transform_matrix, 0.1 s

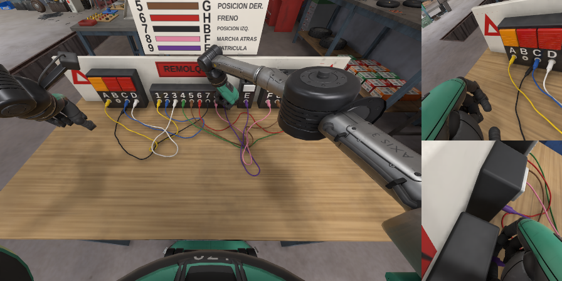R 642 -55 32, 18 23 -95, -13 -96 -26, 0, tips 16 36 105, 19 56 108, 6 45 63, -10 43 56, -22 42 51. L 433 351 140, 19 -16 -97, -64 -77 0, 13, tips 17 -27 106, 18 -67 108, 6 -44 74, -10 -41 66, -22 -39 59. Base. Head 0 46. Camera 126 0 451, 61 0 -79, 0 -100 0
right matrix: 0.975 -0.127 0.184 0.642 -0.169 -0.958 0.233 -0.055 0.147 -0.258 -0.955 0.032; gripper: 0.000; thumb: 0.016 0.036 0.105; index: 0.019 0.056 0.108; middle: 0.006 0.045 0.063; ring: -0.010 0.043 0.056; little: -0.022 0.042 0.051
left matrix: 0.747 -0.636 0.193 0.433 -0.616 -0.772 -0.157 0.351 0.249 -0.001 -0.968 0.140; gripper: 0.013; thumb: 0.017 -0.027 0.106; index: 0.018 -0.067 0.108; middle: 0.006 -0.044 0.074; ring: -0.010 -0.041 0.066; little: -0.022 -0.039 0.059
base: 0.000 0.000 0.000
head: 0.000 0.799

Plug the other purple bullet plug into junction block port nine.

right matrix: 0.974 -0.127 0.187 0.649 -0.170 -0.958 0.231 -0.056 0.150 -0.257 -0.955 0.031; thumb: 0.021 0.055 0.093; index: 0.023 0.037 0.094; middle: 0.006 0.045 0.062; ring: -0.010 0.043 0.055; little: -0.021 0.042 0.051
left matrix: 0.748 -0.636 0.191 0.435 -0.616 -0.772 -0.158 0.351 0.248 0.000 -0.969 0.139; ring: -0.010 -0.041 0.065; little: -0.021 -0.039 0.060
